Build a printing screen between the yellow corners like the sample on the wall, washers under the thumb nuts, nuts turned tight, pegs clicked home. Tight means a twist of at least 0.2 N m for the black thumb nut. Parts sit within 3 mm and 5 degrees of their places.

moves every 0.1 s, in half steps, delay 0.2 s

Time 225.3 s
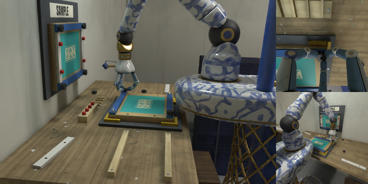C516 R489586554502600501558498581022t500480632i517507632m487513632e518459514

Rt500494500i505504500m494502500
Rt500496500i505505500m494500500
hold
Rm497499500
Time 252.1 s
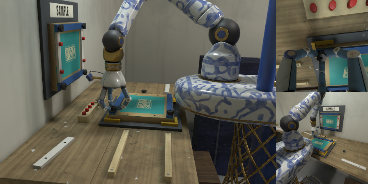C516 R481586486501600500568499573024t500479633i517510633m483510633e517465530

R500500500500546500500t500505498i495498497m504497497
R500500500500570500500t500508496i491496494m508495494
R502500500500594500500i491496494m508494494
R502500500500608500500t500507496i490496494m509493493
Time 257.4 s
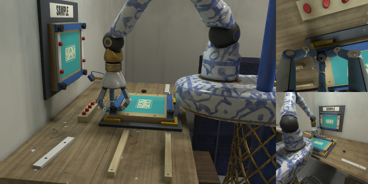C516 R481586487501600501569498572029t500477633i519511632m481511633e528460468

R500498500500392500500
R500498500500390500500
R498500500500390498500
R498500500500392498500
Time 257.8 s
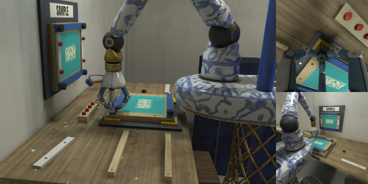C516 R480586487500600502493498600029t500477633i520511633m481512633e526457476

R500500500500392500500
R500498500500390500500
R500498498500390498500
R500500498500392498500
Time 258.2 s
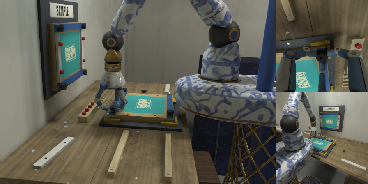C516 R480586487500600502421499562029t500477633i520511633m481512633e525455485

R502500500498392500500
R502500500498390500500
R502500500500390500500
R500500500500392500500
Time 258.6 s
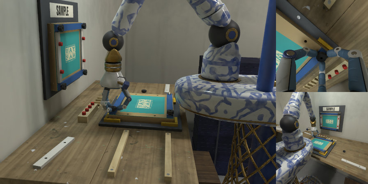C516 R480586486500600501400500493029t500477633i520511633m481512633e523454493

R500500500500392500500
R502498500500392500500
R502500500500390500500
R502500502500390500500
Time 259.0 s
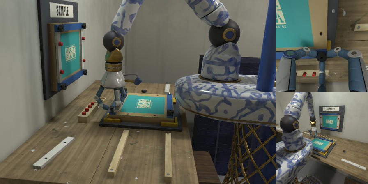C516 R480586486500600500446500416029t500477633i520511633m481512633e522455501

R500500502500392500500
R500498502500392500500
R500500500500390500500
R502500500500390500500
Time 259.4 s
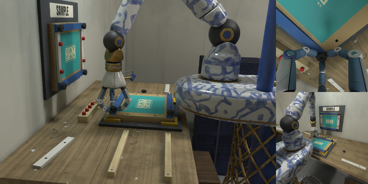C516 R481586486500600499527499404029t500478633i520511633m481512633e520456510

R500500502500392500500
R500500502500392500500e495514532
R500500500500390500500
R502500500500394500500
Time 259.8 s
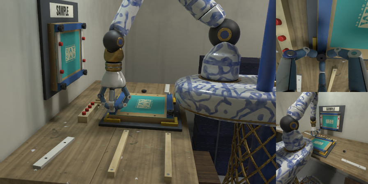C516 R481586486501600500589499455029t500478633i520511633m481512633e519459518

R500498502500410500500
R500500502500432500500
R498500500500462500500
R500500500
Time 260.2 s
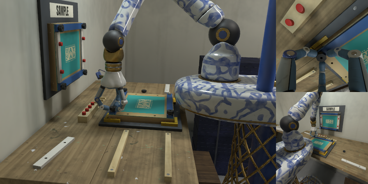C516 R481586486501600500595499530029t500478633i520511633m481512633e518462525

hold
hold
hold
R500500500500502500500t500503500i498499500m503498500
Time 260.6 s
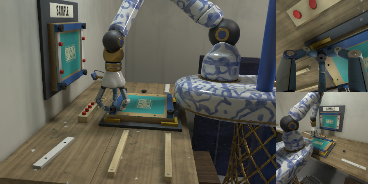C516 R481586486501600500589499546029t500478633i520511633m481512633e518463527

R500500500500506500500t500505500i496498500m505497500
R500500500500514500500i496498500
R500500500500524500500t500499500i496498500m505497500
R502500502500546500500t500501498i497499498m503497497
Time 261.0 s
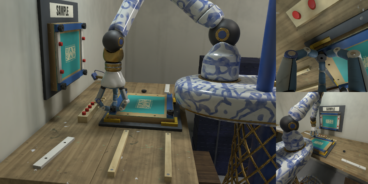C516 R481586486501600500590499543024t500480633i518510633m483510633e518463527

R502500500500570500500t500507495i491495493m510493492
R500500500500590500500t500513492i485492489m515490488
R500498498500602500500t500514492i484491488m516489487
R500498500500606500500
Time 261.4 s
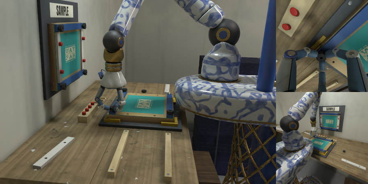C516 R481587486501600500600499502021t500480632i516508632m486509632e518461523

R500498498500608500500
R500498498500608500500m514489488
R500498500500606500500i484492489
R500498500500606500500
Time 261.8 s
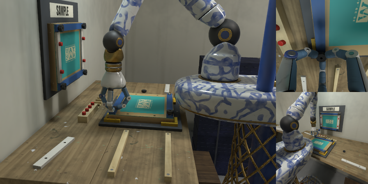C516 R481587486501600499571499429020t500481632i516508631m487510632e519458516

R500498500500608500500
R500498500500608500500
R500498500500606500500
R498498500500606500500
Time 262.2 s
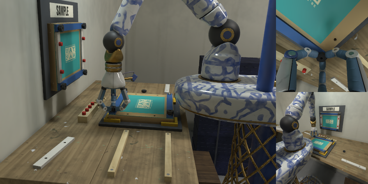C516 R481587486501600500497500400020t500481632i516508631m486510632e521456507

R498498500500606500500
R500498500500606500500m514488488
R500498500500604500500
R500498500500586500500
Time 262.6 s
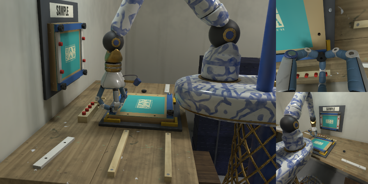C516 R480587486500600500433500426020t500481632i516508631m486510632e522455500

R500498500500564500500
R500498500500556500500
R500498500502554500500
R500498502502554500500m513487488
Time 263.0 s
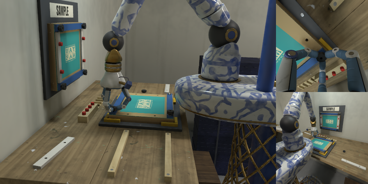C516 R480587486500600500402500483020t500481632i515508631m486509632e523455493

R500498502500554502500
R500498500500554502500
R500498500500554500500
R500498500500554500500
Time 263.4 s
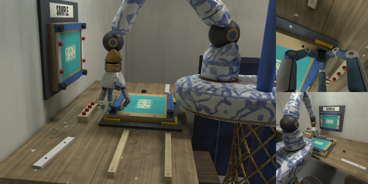C516 R480587487500600501404500529020t500481632i515508631m486509632e524455489

R500498502500556500500
R502498500500556500500
R502498500500554500500
R500498500500554500500
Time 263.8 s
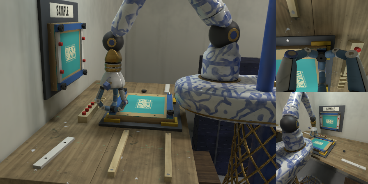C516 R480587487500600501425500566020t500481632i515508632m486509632e524455485

R500498500500554500500
R500498500500554500500
R502498500502554500500
R502498500502556500500
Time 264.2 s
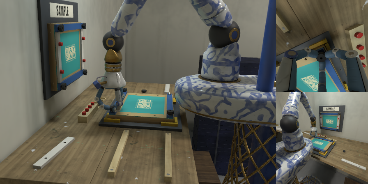C516 R480587487500600501453500588020t500481632i515508632m486509632e525456482

R500498500500556500500
R500498500500554500500m513486488
R500498500500554500500
R502498500500556500500
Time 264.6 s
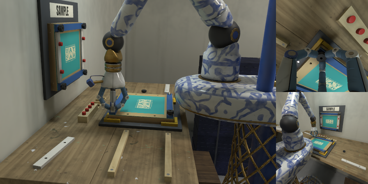C516 R480587487501600501499499600020t500481632i516508632m486509632e526457477

R502498500500556500500e506510472
R500498500500556500500
R500498498500552500500
R500498500500540500500m511485488
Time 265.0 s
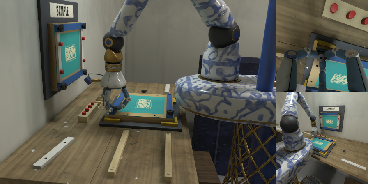C516 R480587487500600501539499592020t500481632i516507632m487510632e527458473

R500498500500526498500
R500498498500520498500
R500500500500500500500
Rt500513492i483494488m510483488
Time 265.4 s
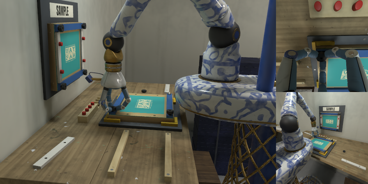C516 R480587487501600501562499578020t500481632i517507632m487510632e528460469

R500500500500496500500
hold
hold
R500498500500516500500
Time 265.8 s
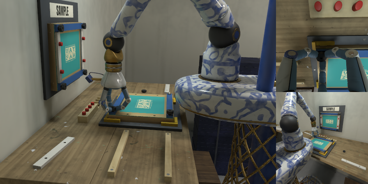C516 R480587487500600501561499580020t500481632i516507632m487510632e528460469

R500498500500530500500
R500500500500524500500i483495488m510483488
hold
hold
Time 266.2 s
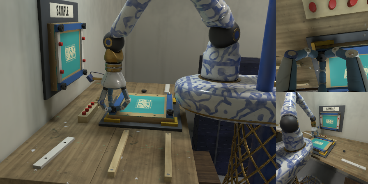C516 R480587487500600501569499573020t500481632i516507632m487509632e528460468

Rt500510494i487496491m510489491
R500498500t500503499i495499498m503495498
Rt500499500i500500501m499500500
Rt500499500i501500500
Rt500498499i501501499m498500499
Rt500498499i502502499m498500499
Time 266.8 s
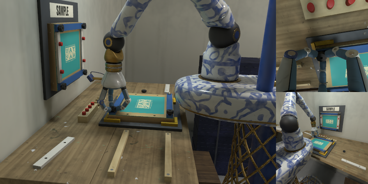C516 R481586487500600501571499570021t500480633i517507632m487511632e528460468

Rt500495500i505504500m493502500
Rt500495500i504504500m491502500
Rt500497501i503504501m493502501
Rm497501500
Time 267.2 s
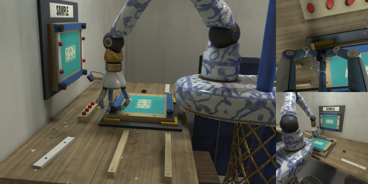C516 R480586487500600501572499570028t500476632i520509632m484512632e528460468

hold
Rt500501500
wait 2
R500478500
R500456500
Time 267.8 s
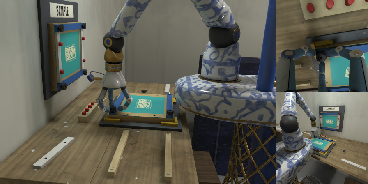C516 R480586487500600501572499570036t500474633i523512633m477513632e528460468

R500450502
R500456500
R500474500500500498500
hold
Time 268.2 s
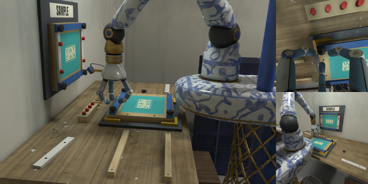C516 R480578487500600501572499570036t500474633i523513633m477513632e532456469

hold
hold
hold
B498504500
B495510500
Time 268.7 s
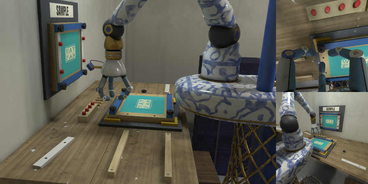C516 R480576487501600501572499570036t500474633i523513633m477513632e534455469

B491518499
B488524499
B485529499
B483532500
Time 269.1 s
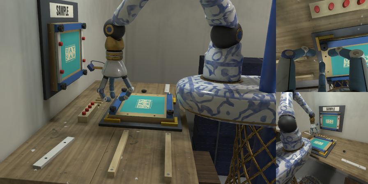C516 R482576483501600501572499570036t500474633i523513633m477513632e536455465

B482535499
B483535499
B483533499
B485530500
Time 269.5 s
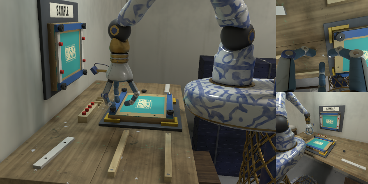C516 R487576469501600501572499570036t500474633i523513633m477513632e541455450

B487525499
B490519499
B493513500
hold
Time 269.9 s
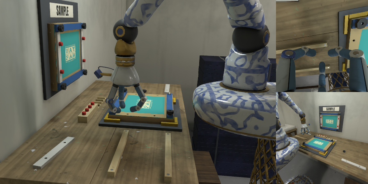C516 R492576455501600501572499569036t500474633i523513633m477513632e546455436

hold
hold
hold
hold
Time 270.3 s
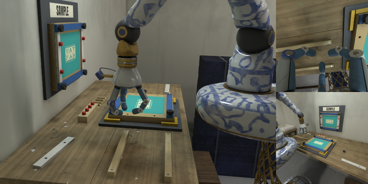C516 R494576451501600501572499569036t500474633i523513633m477513632e547455433

R503500522500488500500i499500500m501499501
R505500548500474500500
R509500574500462500500
R511502592500452500500
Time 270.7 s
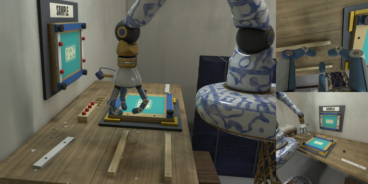C516 R494576453501600501569499572036t500474633i522513633m478513632e547454434

R513502600500444500500
R513504602500442500500
R513504604500444500500
R511502604502444500500
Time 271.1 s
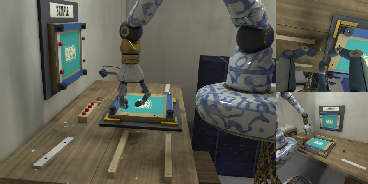C516 R496576472501600500541499591035t500474633i522513633m478513633e543451447

R511502604502442500500
R513504602500442500500
R513504604500442500500
R513504604500442500500
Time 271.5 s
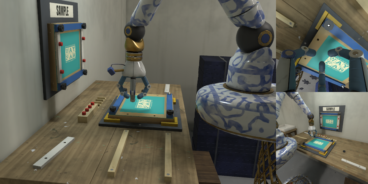C516 R499577494501600501498499600035t500474633i522513633m478513633e540450464

R513506602502444500500
R511506602502444500500
R511504602500442500500
R513506602500442500500
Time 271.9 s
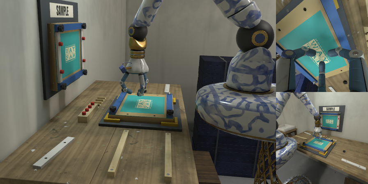C516 R502578514501600500461500592035t500474633i522513633m478513633e539452481

R513506602500444502500
R513508602500444502500
R513508602500444500500
R513508602502444500500
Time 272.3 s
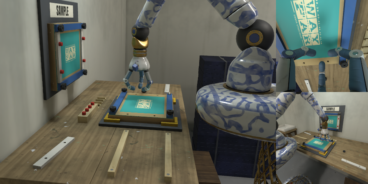C516 R505580539501600500422501563035t500474633i522513633m478513633e541456498

R513510602502442502500
R515512601500442502500
R515514601500444500500
R513516600500444500500
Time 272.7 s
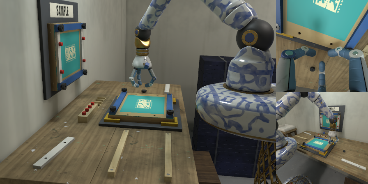C516 R508582561501600500403501524035t500474633i522513633m478513633e544463514

R512518596500446502500
R512522588502452502500
R508526564502464502500
R505526538502478502500
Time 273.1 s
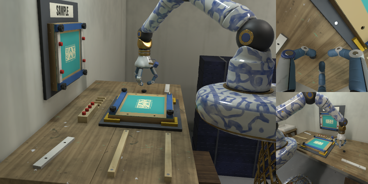C516 R511585580501600499401501487035t500474633i522513633m478513633e549476529

R502514518502490502500
R499504504
hold
hold
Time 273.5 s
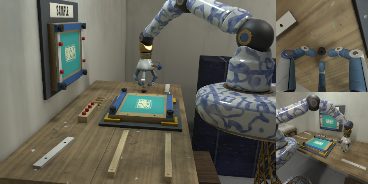C516 R513591593500600499407500464035t500474633i522513633m478513633e551485535

hold
hold
hold
R500518500
R498536500
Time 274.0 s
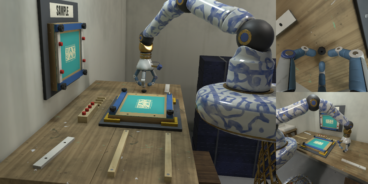C516 R513591593500600500407500464035t500474633i522513633m478513633e551485535

R498538500
R498528500500500500500
R500516498
hold
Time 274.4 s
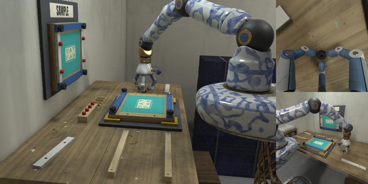C516 R512596593500600500407500464035t500474633i522513633m478513633e550489536

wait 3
R500500500t500503500i498499500m503498500
Rt500505500i496498500m505497500
R500502500i496498500
Rt500504500i496497500m505497500
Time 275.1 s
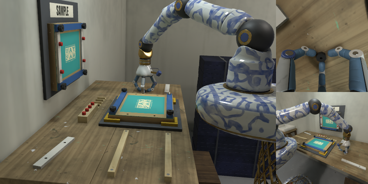C516 R512599592500600500407500464034t500475633i521512633m479512633e550490536

Rt500503500i496497500m505497500
Rt500499500i496497500m501500500
Rt500500499i499499499m502499498
Rt500503498i496498497m505497496
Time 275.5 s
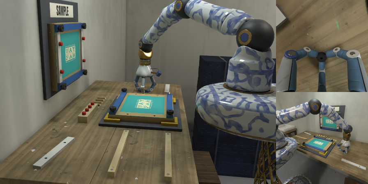C516 R512599593500600500407500464023t500480633i517510633m484509634e550490536

Rt500506497i494498496m508495495
Rt500505497m507496496
Ri494497497
Rm506496497
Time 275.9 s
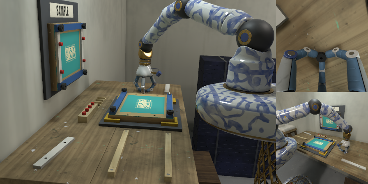C516 R512599593500600500407500464021t500480632i516509632m485509632e550490536

R500496500t500504498
R502478498500498500500
R506458492500490500500
R518444473500466500500
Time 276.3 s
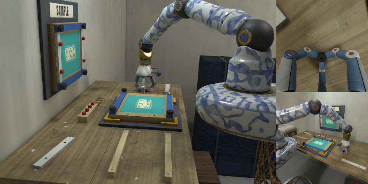C516 R512599593500600500407500464021t500480632i516509632m485509633e550490536

R529440454500442498500
R538448440500426498500m507495496
R542462433498418498500t500505498i493496496m507494495
R544472431498416498500t500506497i492495495m508494494
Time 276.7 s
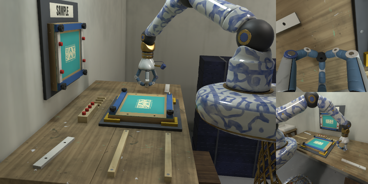C516 R516588587500600500418500442021t500480632i515509632m485509633e554477533

R544478431498414500500m509494494
R544484431498414500500
R544490432498414498500
R542494433500414498500
